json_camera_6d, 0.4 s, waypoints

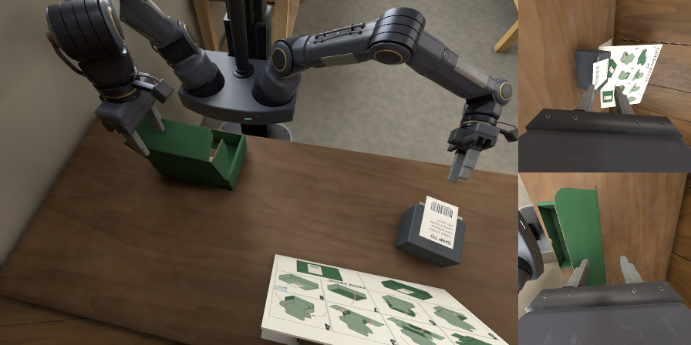R -227 -73 531, 2 53 85, -26 82 -51, 58. L 495 8 630, -39 92 -7, -18 -15 -97, 36. Base. Camera 1548, -4 -45 -89
{"right": {"position": [-0.227, -0.073, 0.531], "rotation": [0.965, 0.212, -0.151, -0.260, 0.819, -0.512], "gripper": 0.058}, "left": {"position": [0.495, 0.008, 0.630], "rotation": [0.903, 0.365, -0.226, -0.183, -0.148, -0.972], "gripper": 0.036}, "base": [0.000, 0.000, 0.000]}

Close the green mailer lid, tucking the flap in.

{"right": {"position": [-0.214, -0.092, 0.586], "rotation": [0.965, 0.213, -0.151, -0.253, 0.910, -0.329], "gripper": 0.058}, "left": {"position": [0.495, 0.009, 0.630], "rotation": [0.903, 0.365, -0.225, -0.183, -0.148, -0.972], "gripper": 0.036}, "base": [0.000, 0.000, 0.000]}
